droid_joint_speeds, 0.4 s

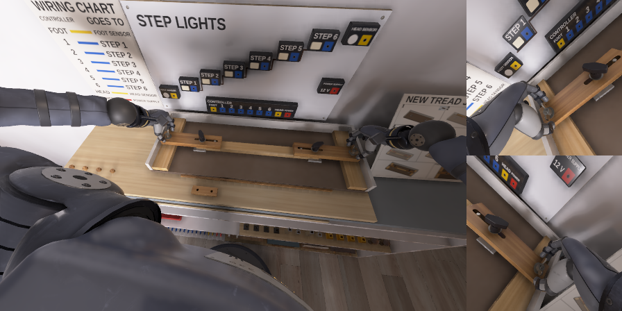R joints 74 46 -86 85 72 -46 13, 638 -205 964, -1 0 -100, 87 49 0, 44, tips 15 17 124, 24 76 125, 6 76 125, -10 40 66, -21 39 59. L joints 28 103 -59 124 41 -36 70, 399 457 964, 0 0 -100, -97 -23 0, 44, tips 15 -17 124, 24 -77 125, 6 -76 125, -10 -40 66, -21 -39 59. Torso joints 770. Base. Head 26 56. Camera 113 32 1469, 50 25 -83, 44 -90 0

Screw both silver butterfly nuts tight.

[-0.11, -0.22, 0.32, -0.69, 1.22, -0.48, -2.37, 0.64, 0.000, 0.012, 0.000, 0.000, -0.013, 0.000, 0.000, -0.011, 0.001, 0.000, 0.000, 0.000, 0.000, 0.000, 0.000, 0.16, -0.44, 0.11, 0.12, -0.13, -1.44, 1.22, 0.64, 0.000, -0.012, 0.000, 0.000, 0.014, 0.001, 0.000, 0.011, -0.001, 0.000, 0.000, 0.000, 0.000, 0.000, 0.000, 0.000, 0.000, 0.000, 0.000, 0.00, 0.00]
